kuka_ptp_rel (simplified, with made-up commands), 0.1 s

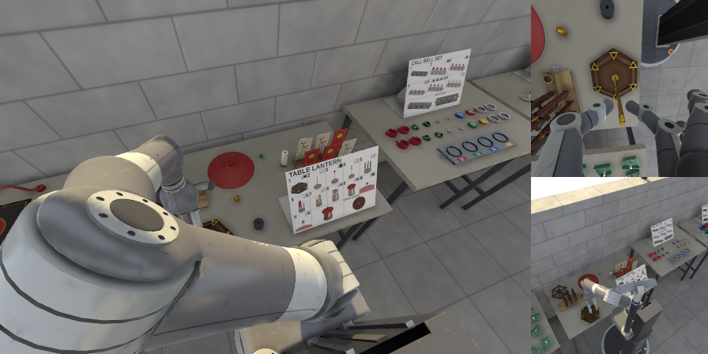R joints -95 34 -69 124 25 66 167, 379 261 1021, -8 1 -100, -99 10 8, 20, tips 0 -22 176, 30 114 166, 0 21 178, -30 112 167. Torso joints 821. Base. Camera 9 133 1680, 55 -19 -81, -33 -95 0

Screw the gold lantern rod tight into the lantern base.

PTP_REL {A1 0.82, A2 -0.96, A3 1.47, A4 -0.25, A5 -1.55, A6 -0.76, A7 -4.27}
GRIP(20.6)
SET_index({index_x 0.0, index_y 1.5, index_z -1.6})
SET_ring({ring_x 0.0, ring_y 1.6, ring_z -1.5})
